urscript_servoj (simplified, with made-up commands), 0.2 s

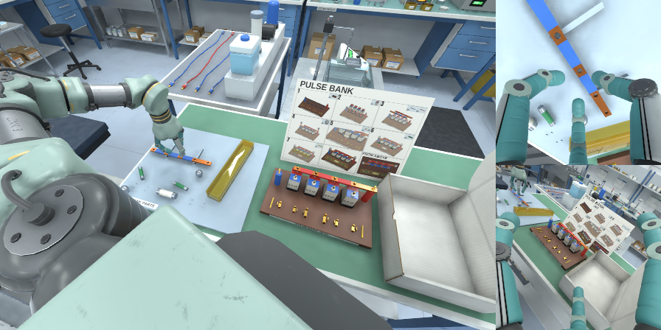R joints -12 32 58 140 -88 99 -143, 279 -274 332, 52 84 -12, 84 -53 -11, 142, tips 0 -82 147, 71 41 147, -71 41 147. L joints 96 92 -118 100 -117 77 8, 328 580 73, 5 2 -100, 93 36 6, 39, tips 0 27 146, 24 -14 147, -24 -14 146. Torso joints 451. Base. Head 39 51. Camera 81 49 631, 49 39 -78, 62 -78 0
right: servoj([-0.2080, 0.5628, 1.0060, 2.4381, -1.5339, 1.7261, -2.4987])
right: rq_move(0)
right: set_thumb([0.000, -0.082, 0.147])
right: set_index([0.071, 0.041, 0.147])
right: set_middle([-0.071, 0.041, 0.147])
left: servoj([1.6707, 1.6101, -2.0510, 1.7404, -2.0497, 1.3502, 0.1465])
left: rq_move(185)
left: set_thumb([0.000, 0.027, 0.146])
left: set_index([0.024, -0.014, 0.147])
left: set_middle([-0.024, -0.014, 0.146])
set_torso([0.451])
set_base([0.000, 0.000, 0.0000])
set_head([0.6739, 0.8927])

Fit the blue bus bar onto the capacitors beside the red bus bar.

left: servoj([1.6569, 1.6039, -2.0609, 1.7163, -2.0360, 1.3327, 0.1325])
left: set_index([0.023, -0.014, 0.147])
left: set_middle([-0.024, -0.014, 0.147])
set_base([0.000, 0.000, -0.0001])
